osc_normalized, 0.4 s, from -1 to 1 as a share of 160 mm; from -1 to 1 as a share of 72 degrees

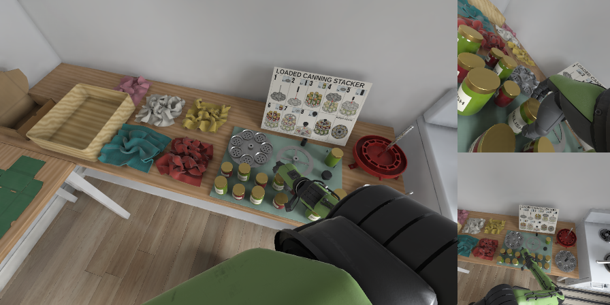R 359 -378 85, 23 -13 -96, 97 -4 24, 62, tips 15 8 124, 24 85 126, 6 85 125, -10 40 66. Base. Head -25 57. Camera 113 -30 853, 49 -23 -84, -42 -91 0

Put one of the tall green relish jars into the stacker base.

[0.000, 0.000, 0.000, 0.000, 0.000, 0.000, -0.05, 0.000, 0.047, 0.001, 0.000, -0.026, 0.000, 0.000, -0.035, 0.001, 0.000, 0.000, 0.000, 0.000, 0.000, 0.000, 0.000, 0.000]
